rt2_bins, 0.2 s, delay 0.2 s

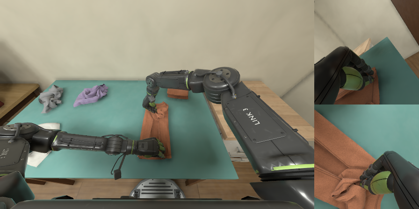R 521 19 841, -2 -47 -88, 3 88 -47, 0, tips 15 40 125, 21 51 126, 3 49 125, -12 47 121, -28 49 109. L 258 -19 828, 2 -58 -82, -3 82 -58, 0, tips 15 -39 125, 22 -53 126, 4 -51 126, -12 -47 121, -28 -49 109. Base. Head 0 48. Camera 102 2 1366, 67 0 -74, 0 -100 0

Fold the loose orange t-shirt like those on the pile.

0 131 130 127 128 128 128 255 128 128 128 128 128 128 128 128 128 128 128 128 128 128 128 127 130 127 128 128 128 255 128 128 128 128 128 128 128 128 128 128 128 128 128 128 128 128 128 128 128 128
